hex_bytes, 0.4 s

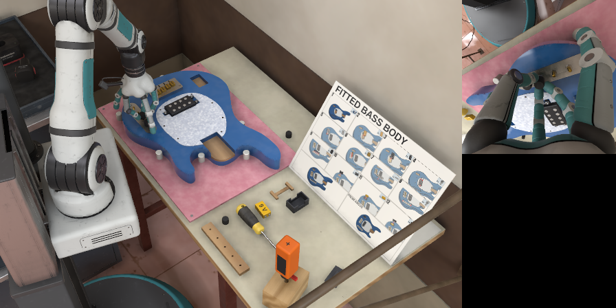R -300 1279 1330, 1 99 -13, 70 9 71, 14, tips 0 -15 146, 90 -29 145, 9 13 146, -9 12 147, -89 -29 145. Base. Camera 1354, -1 74 67, 100 2 0

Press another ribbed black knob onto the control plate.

8017FF80F800800800FFC8008008008008008008008008008067F47FE800800800800800800
